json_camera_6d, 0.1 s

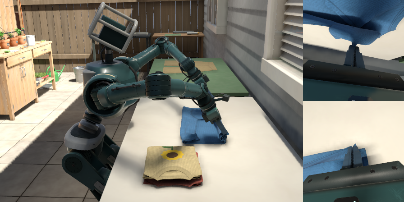R 313 129 1366, 54 81 21, -8 30 -95, 3. L 313 -25 1664, 61 77 18, 9 -29 95, 3. Base. Camera 1387, -3 -95 -30
{"right": {"position": [0.313, 0.129, 1.366], "rotation": [0.835, -0.502, -0.224, -0.077, 0.298, -0.951], "gripper": 0.003}, "left": {"position": [0.313, -0.025, 1.664], "rotation": [-0.789, 0.563, 0.247, 0.092, -0.289, 0.953], "gripper": 0.003}, "base": [0.000, 0.000, 0.000]}

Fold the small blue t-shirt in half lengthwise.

{"right": {"position": [0.307, 0.131, 1.368], "rotation": [0.805, -0.544, -0.235, -0.077, 0.297, -0.952], "gripper": 0.002}, "left": {"position": [0.297, -0.012, 1.669], "rotation": [-0.767, 0.588, 0.256, 0.092, -0.295, 0.951], "gripper": 0.001}, "base": [0.000, 0.000, 0.000]}
